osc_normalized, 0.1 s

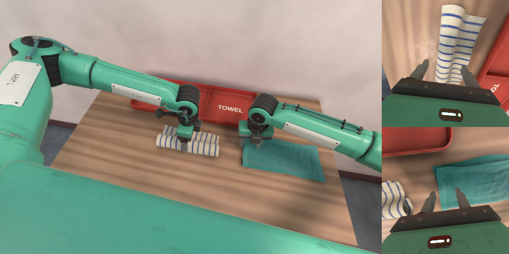R 520 -123 46, 0 -8 -100, 10 -99 8, 50. L 469 114 79, 0 0 -100, 100 1 0, 84. Base. Head 14 55. Camera 126 18 673, 55 14 -83, 24 -97 0

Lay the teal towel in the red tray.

[-0.004, 0.014, -0.037, -0.006, -0.004, -0.040, 0.09, 0.000, 0.000, 0.000, 0.000, 0.000, 0.000, -0.52, 0.000, 0.000, 0.000, 0.000, 0.000]
